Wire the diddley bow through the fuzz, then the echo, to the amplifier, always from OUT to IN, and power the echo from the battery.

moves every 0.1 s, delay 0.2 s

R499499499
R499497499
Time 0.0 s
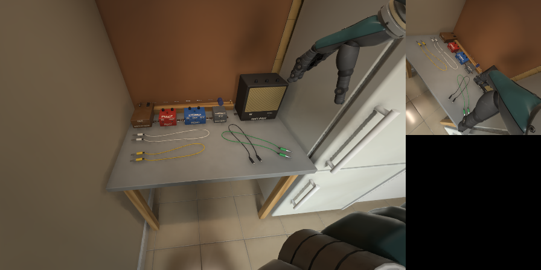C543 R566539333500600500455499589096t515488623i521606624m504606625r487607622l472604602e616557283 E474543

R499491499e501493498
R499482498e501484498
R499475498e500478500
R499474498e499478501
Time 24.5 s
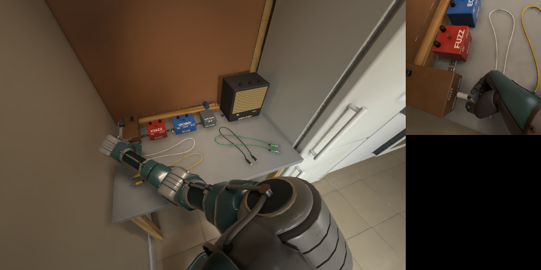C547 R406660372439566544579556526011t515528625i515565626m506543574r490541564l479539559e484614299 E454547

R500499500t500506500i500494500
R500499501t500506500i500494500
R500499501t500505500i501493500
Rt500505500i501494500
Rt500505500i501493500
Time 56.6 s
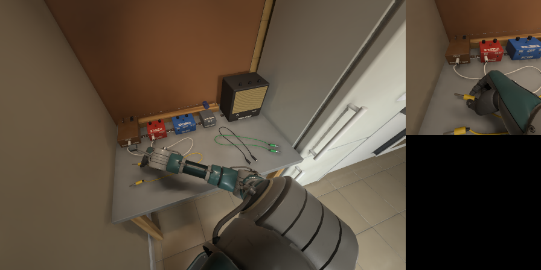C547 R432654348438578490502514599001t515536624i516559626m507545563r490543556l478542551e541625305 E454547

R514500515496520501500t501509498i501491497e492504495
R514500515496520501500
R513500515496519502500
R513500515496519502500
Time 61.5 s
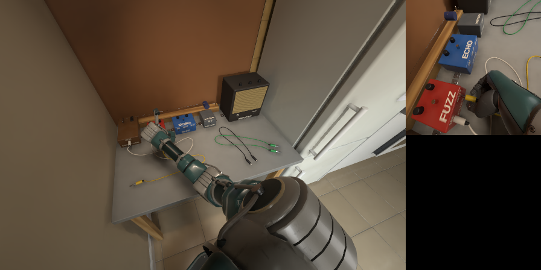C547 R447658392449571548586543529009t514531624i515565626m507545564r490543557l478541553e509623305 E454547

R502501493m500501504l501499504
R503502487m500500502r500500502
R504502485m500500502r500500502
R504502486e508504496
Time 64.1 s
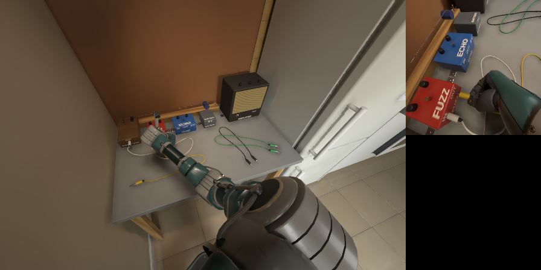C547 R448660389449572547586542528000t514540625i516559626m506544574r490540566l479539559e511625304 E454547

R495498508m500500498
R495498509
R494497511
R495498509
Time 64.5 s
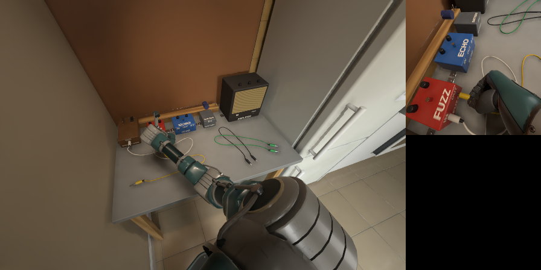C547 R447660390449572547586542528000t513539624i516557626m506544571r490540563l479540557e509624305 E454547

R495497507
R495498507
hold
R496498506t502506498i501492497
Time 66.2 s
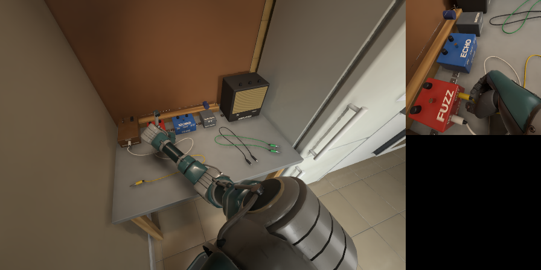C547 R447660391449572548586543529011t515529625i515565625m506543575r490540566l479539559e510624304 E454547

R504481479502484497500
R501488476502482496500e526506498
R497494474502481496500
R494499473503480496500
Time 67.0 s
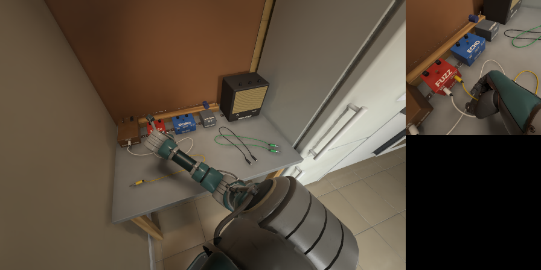C547 R447651373440575528570533564012t515528625i515566625m506543575r490540566l479539559e526628301 E454547

R494500473504481498500
R493500473504480498500
R493500474504480498500
R493500474505480498500
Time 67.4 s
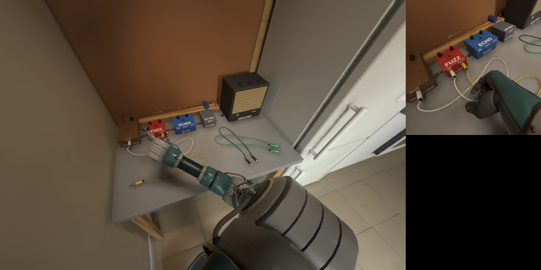C547 R444651362437576514551526582012t515528625i515566625m506543575r490540566l479539559e535629300 E454547

R493500474505481499500
R493501473504481499500e518494505
R493501473504480499500
R493500474505480500500
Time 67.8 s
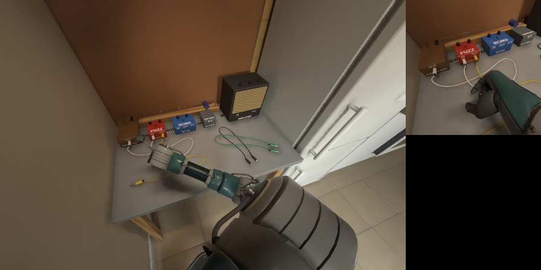C547 R441652351437577502526519595012t515528625i515566625m506543575r490540566l479539559e542628300 E454547

R493500474505480500500
R493500474504481500500
R493501475504481501500
R494504479504480501500
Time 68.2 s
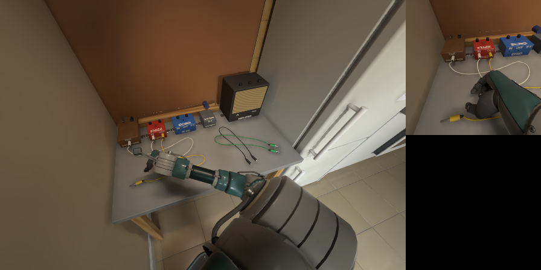C547 R438652340439578489498513599012t515528625i515566625m506543575r490540566l479539559e548625302 E454547

R496507484505481501500
R497510491504483501500e511486514
R499511496503486502500e509486515
R500508500502490502500e506489512
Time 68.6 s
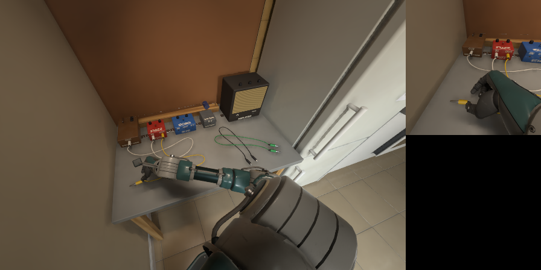C547 R436654332443579478471506596012t515528625i515566625m506543575r490540566l479539559e553622306 E454547

R501506500501493501500
hold
hold
hold
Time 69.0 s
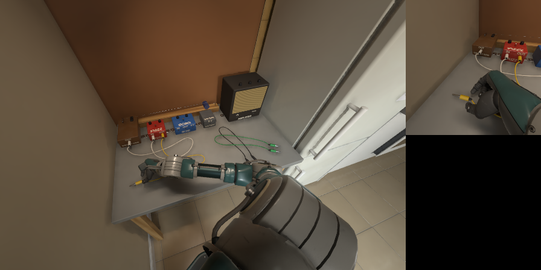C547 R435658331446579471456502590012t515528625i515566625m506543575r490540566l479539559e555618310 E454547

R491505498
R484511498501500500500
R483515498
R489514499
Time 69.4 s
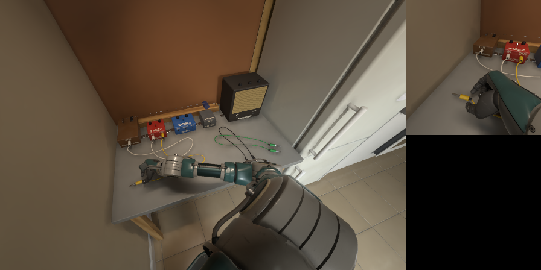C547 R434659331446579471456502590012t515528625i515566625m506543575r490540566l479539559e554618310 E454547

R495513499
R499511499
hold
hold
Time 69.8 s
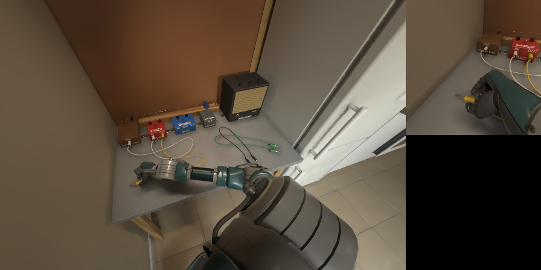C547 R429665331446579471455502589012t515528625i515566625m506543575r490540566l479539559e549621308 E454547

R500501499500500500500t500504500i500498500
Rt500506500i500496500
hold
Rt499506500i500495500
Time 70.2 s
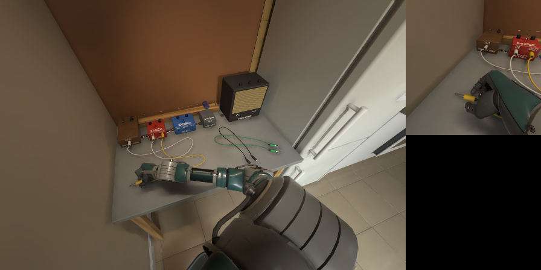C547 R429666331446579471455502589011t515528625i516565625m506543575r490540566l479539559e548622308 E454547

Rt499505500i500495500
Rt499506500i500495500
Rt499502499i500498499
Rt500508497i501492497m500500498r500500499
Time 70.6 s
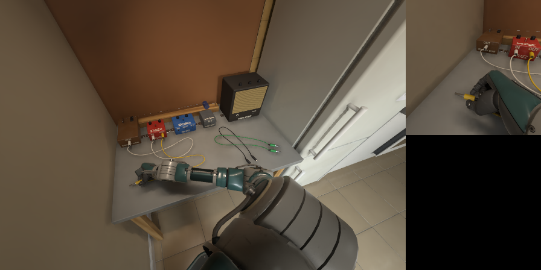C547 R429666331445579471455502589003t516534625i516561626m506543575r490540566l479539559e548622308 E454547

Rt501515494i503485494m500500497r500500497l500500498
Rt501520492i503482493m500500497
Rt501519493m500500497r500500497l501500497
Rm500500497r500500497
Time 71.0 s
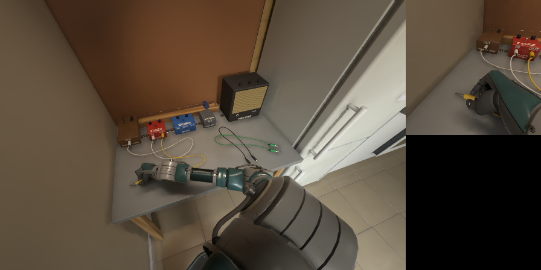C547 R429666331446579471455502589000t516536624i516559625m506543573r490540565l479539559e548622308 E454547

Rm500500497r500500497l501501497
Rm500500497r500500497
hold
R501500499m500500497r500501497l500500498
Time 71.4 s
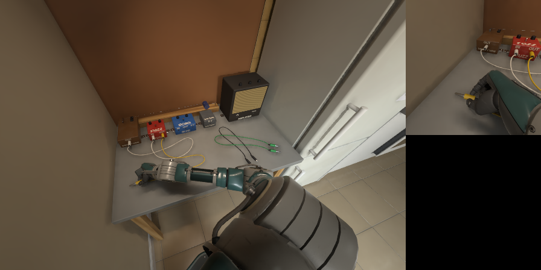C547 R429666331446579471455502589000t516537624i516559625m507544568r490540560l480540554e548622308 E454547

R501495499
R500490499m500500497l500501498
R499485499500502500500t501515495i503485495m500500497r499501498l500501499
R500482499499505499500t500510497i501491497m500501498l500501499
R502479500498510499500t500508498i501492498r499501499
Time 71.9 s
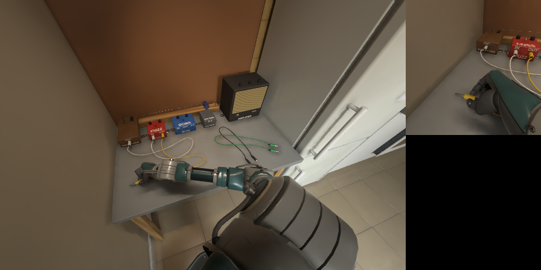C547 R429664331446579471455502589000t516537624i516559625m507544565r491541558l479540552e549621308 E454547

R505477503497515499500m500501499r500502499l500501499
R511483510496518499500t501510497
R518490517495519499500t502511496i502489496e503503493
R521496521495519499500t501509497i501491497e506502494
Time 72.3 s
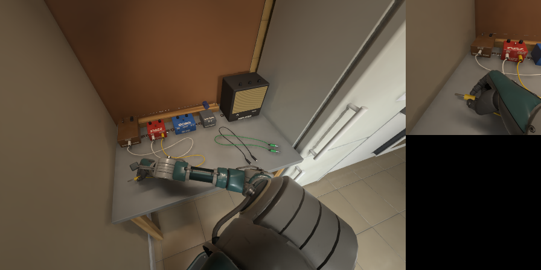C547 R430656332443579476468505595001t515536625i516560625m507545563r490542556l478541551e548623306 E454547

R523499523496520499500t501508497e505503493
R523500523496520500500t501509497
R523500523496519500500t501511496i502489496
R523500523495519500500t501513496i502488496
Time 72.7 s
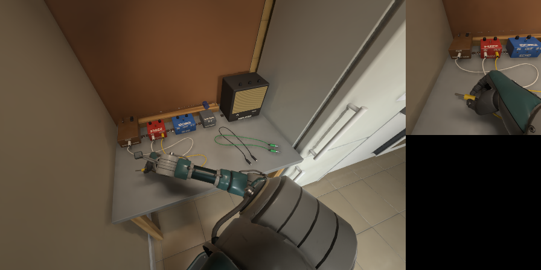C547 R438654341439578487495512599001t515536624i516560625m507545563r490543556l478542551e550625302 E454547

R523500523496520501500t501508498i501492498
R523500523496520501500t501509497
R523500523496520501500i501491497e498502497
R522499524496519502500t501508497i501492497e497501499
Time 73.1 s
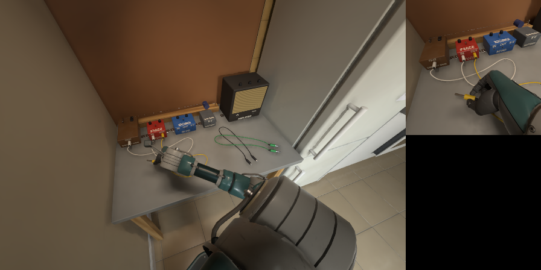C547 R448654351436577500522519596001t515536624i516560625m507545563r490543556l478542551e550627299 E454547

R522500524496519502500t501508498e496502498
R522500523496520502500e494503498
R522499523497520502500e493502499
R523499523497520503500e493502499
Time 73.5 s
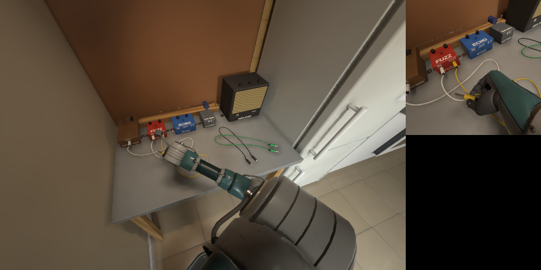C547 R457654362436576513547526584001t516536624i516560625m507545562r490543556l478542551e549628297 E454547

R523499523497520503500e492502500
R523500523497519503500
R521500523497519503500
R515502524498520504500
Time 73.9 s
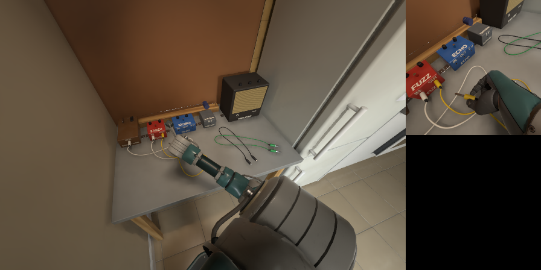C547 R467654373439574527568532566001t516536624i516560625m507545562r490543556l478542551e546629297 E454547

R509505523498520504500
R501507521498517504500t501509497i501491497
R497507518499514503500i501492498
R496505513500510502500i501491497
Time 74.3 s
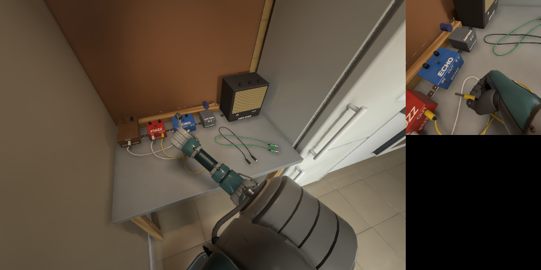C547 R474656384444572540581539544001t516536624i516560625m507545562r490543556l478542551e539630298 E454547

R497503508500507501500t501508498i501492498e489497507
hold
hold
hold
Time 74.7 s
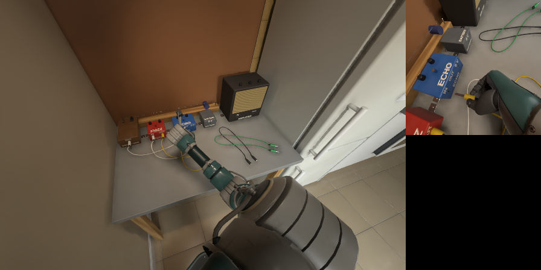C547 R473658390448571548586542530001t516537624i516560625m507545562r490543556l478542551e532629300 E454547

R498499504499501500500
R496499508498501499500
R495500509498501499500
R497500506
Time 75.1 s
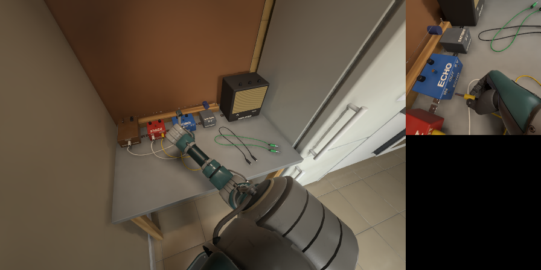C547 R472658391449571548586542529001t516537625i515560626m507545562r490543556l478542551e531628301 E454547

R498499505
R499498504
R498499504
R498499503
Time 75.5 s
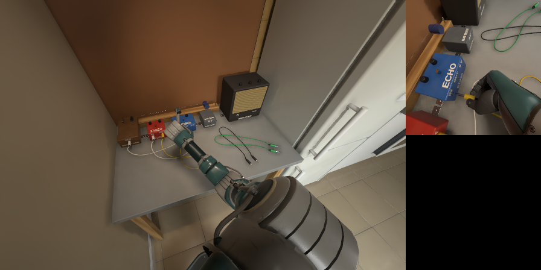C547 R471659394450573547587542527001t516537625i515560626m507545562r490543556l478542551e527627304 E454547

R499499502
hold
hold
hold
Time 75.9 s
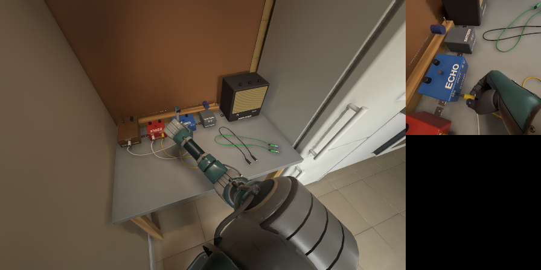C547 R470659396450573547587542527001t516537625i515560626m507545562r490543556l478542551e526626305 E454547

R499499501t501512495i502487495m500500501r500500501l500500501
R498499503t501515494i503483494
R498499504t501516494
R498499504i503483494r500500499
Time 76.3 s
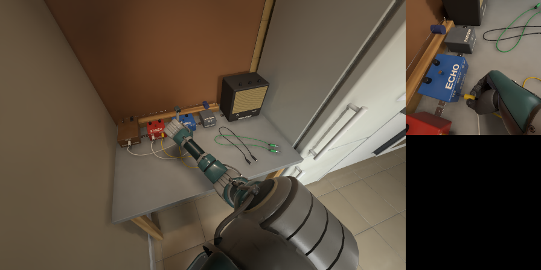C547 R470659397450573547587542527001t516537624i516560625m507545563r490543556l478542551e526626305 E454547

R498498505m500500499l500500499
R498497505t503519493i504480492
R498498504t504523491i504476490
R498499503t504519493i502481492
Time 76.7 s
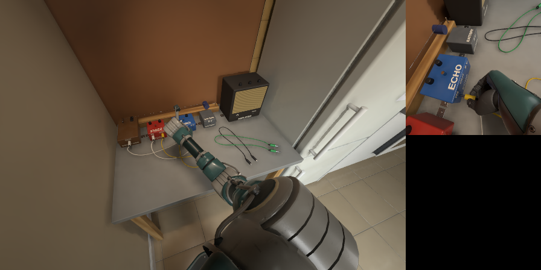C547 R469659399450573547587542527000t514537624i516559625m507545563r490543556l478542551e524625306 E454547

Rt500501499i498499499
Rt499494502i499506502
Rt499493502i499507502
Rt499489501i498509501m500500502r500499502l500500501
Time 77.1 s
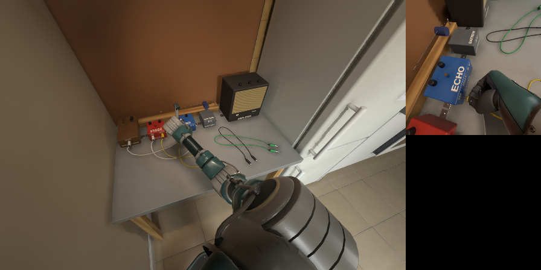C547 R469658401450572547587542527000t514543622i517553624m507545562r490543556l478542551e524624308 E454547

R500501498t500491500i499508500m500500503r500500503l500500502
Rt501493500i499506500m500499504r500499503l500499503
Ri500502500m499499507r500498507l501498505
R501499498m499500505l501499503
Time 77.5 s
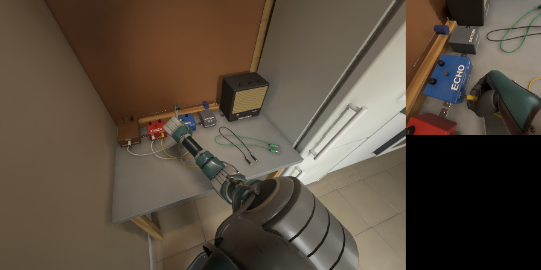C547 R469658400450573547587542527006t514533624i516563625m507545564r490542557l478542552e524624307 E454547

R503500493m500501504
R504502487501499500500m500500502r500500502l500500502
R505502484m500500502r500500502
R504502486501499501500m500500502
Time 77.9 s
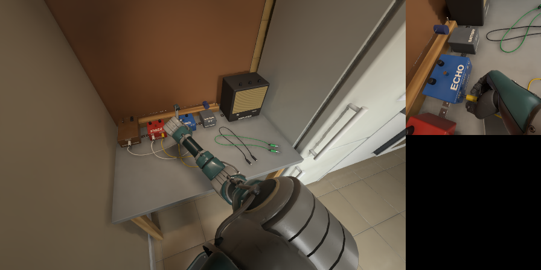C547 R469659399450573547587542527011t515529624i516566625m506544570r490540564l478540556e524625306 E454547

R503500491m500500502l500500501
R501500496501500500500m500500502l501499502
hold
hold
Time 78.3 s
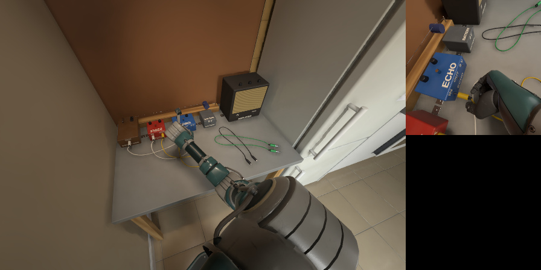C547 R471660394449572547586543529011t515529624i516566625m506544573r490540566l478540558e528628303 E454547

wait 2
Rt500504500i500496500
hold
Rt500504500i500496500
Rt500503500i500495500
